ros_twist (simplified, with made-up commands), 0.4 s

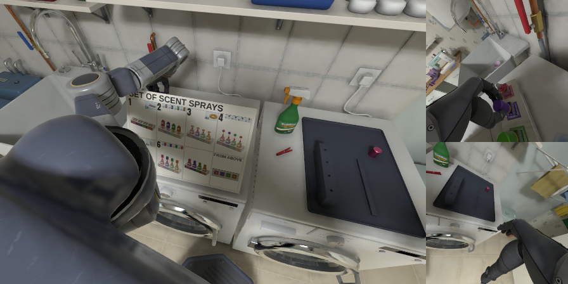R 344 -342 204, 0 0 -100, 100 0 0, 96, tips 15 -12 123, 21 106 124, 4 106 125, -13 107 122, -28 104 102. L 461 638 119, 0 0 -100, 37 -93 0, 20, tips 15 -28 124, 24 -62 125, 7 -63 125, -10 -43 56, -22 -42 51. Base. Head 39 52. Camera 91 48 625, 48 39 -79, 63 -78 0

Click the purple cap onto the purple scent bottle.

right_twist: {linear: {x: -0.001, y: -0.002, z: 0.000}, angular: {x: 0.00, y: 0.00, z: 0.00}}
right_gripper: {position: 0.096}
right_thumb: {thumb_x: 0.000, thumb_y: 0.000, thumb_z: 0.000}
right_index: {index_x: 0.000, index_y: 0.000, index_z: 0.000}
right_middle: {middle_x: 0.000, middle_y: 0.000, middle_z: 0.000}
right_ring: {ring_x: 0.000, ring_y: 0.000, ring_z: 0.000}
right_little: {little_x: 0.000, little_y: 0.000, little_z: 0.000}
left_twist: {linear: {x: 0.000, y: -0.001, z: -0.026}, angular: {x: 0.00, y: 0.00, z: 0.00}}
left_gripper: {position: 0.005}
left_thumb: {thumb_x: 0.004, thumb_y: -0.010, thumb_z: -0.005}
left_index: {index_x: 0.000, index_y: 0.004, index_z: -0.003}
left_middle: {middle_x: 0.000, middle_y: 0.004, middle_z: -0.003}
left_ring: {ring_x: 0.000, ring_y: 0.000, ring_z: 0.000}
left_little: {little_x: 0.000, little_y: 0.000, little_z: 0.000}
cmd_vel: {linear: {x: 0.000, y: 0.000}, angular: {z: 0.000}}
head: {pan: 0.00, tilt: 0.00}
